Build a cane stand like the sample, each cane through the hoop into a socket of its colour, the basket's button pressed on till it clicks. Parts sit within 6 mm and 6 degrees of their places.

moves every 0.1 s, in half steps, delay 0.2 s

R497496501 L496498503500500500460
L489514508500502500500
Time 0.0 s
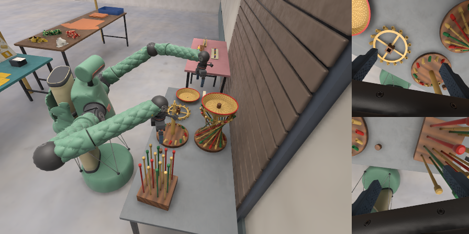C541 R486691430500600500519500402110e379655365 L558690579500600500519500402110e455653651

L478542520500508500500
L463568530500512500500
L452582533500514500500
L443590530498516499500e486538563
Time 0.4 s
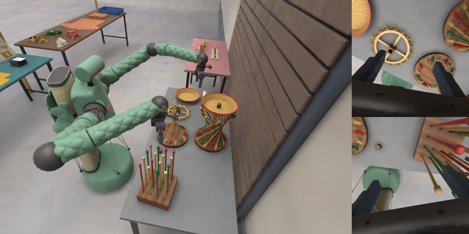C541 R486691430500600500519500402110e379655365 L556696581500600500515500401074e454654655

L438592526498516499500e484536559
L437588523500516500500e484538555
L436590522499516502500e488544551
L438590521499514502500e489544546
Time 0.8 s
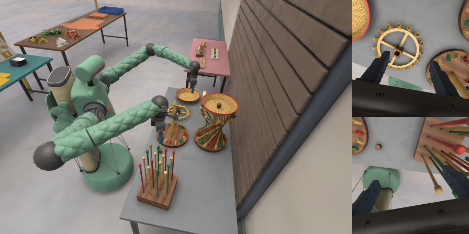C541 R486690430500600500519500402110e379655365 L544716587501600500504500400070e449661670

L441594520500516500500e491546543
L443594517500516500500e491546538
L444594515499516502500e494548533
L449594514499514502500e496548528
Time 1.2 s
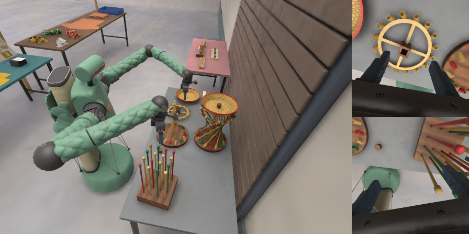C541 R486690430500600500519500402110e379655365 L531737592501600500492500400070e445669682

L460590510500514500500e503548520
L473576508500512500500e508544511
L484556505500508500500e510534503
L492530502e508518498
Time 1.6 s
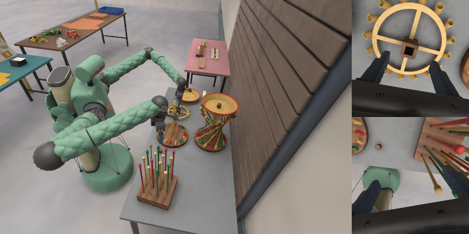C541 R486690430500600500519500402110e379655365 L522758594500600500481500402070e442678690

L495510502500502500500
L497498501
hold
hold
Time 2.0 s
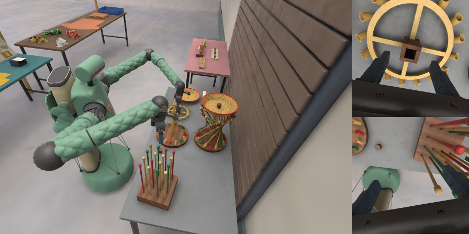C541 R486691430500600500519500402110e379655365 L520764594500600500478500402070e443682691

hold
hold
L496494503
hold
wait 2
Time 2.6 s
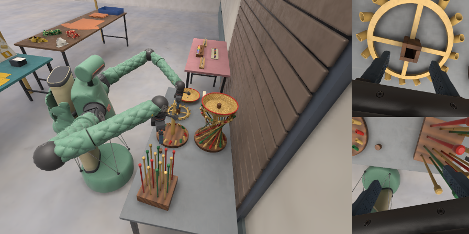C541 R486691430500600500519500402110e379655365 L520763594500600500478500402070e443682691

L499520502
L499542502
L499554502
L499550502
